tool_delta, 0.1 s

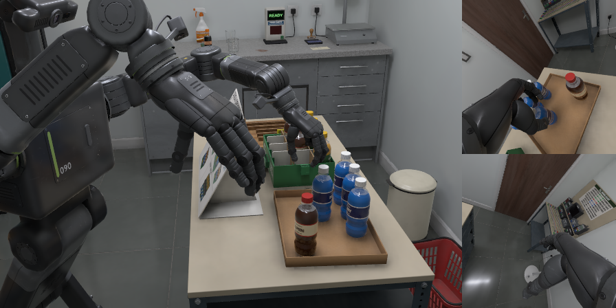R -32 272 523, 0 100 0, 92 0 -38, 96, tips 15 -12 123, 21 106 124, 4 106 125, -13 107 122, -28 104 102. L 173 517 1045, 0 100 0, -84 0 54, 40, tips 15 -19 124, 24 -74 125, 6 -74 125, -10 -40 66, -21 -40 59. Base. Camera 731, -2 43 90, 100 4 0

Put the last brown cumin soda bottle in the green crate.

R500500500 L548477500500500500501t500500500i500500500m500500500r500500500l500500500 B500500500
